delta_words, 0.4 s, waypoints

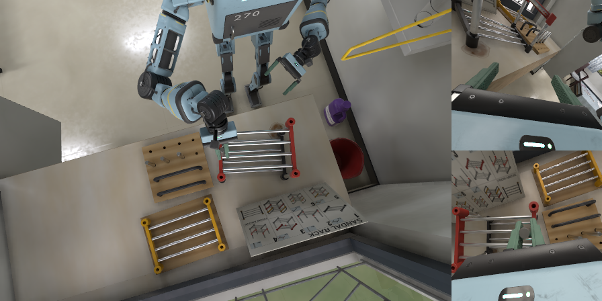R -14 886 130, 13 82 -57, -98 0 -22, 16. L 216 1078 476, -69 24 -68, -71 -37 59, 110. Base. Camera 1190, -1 99 16, 100 1 0

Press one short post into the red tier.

R right 143 up 6 near 40 ccw 13 close 16 L right 0 B500500500
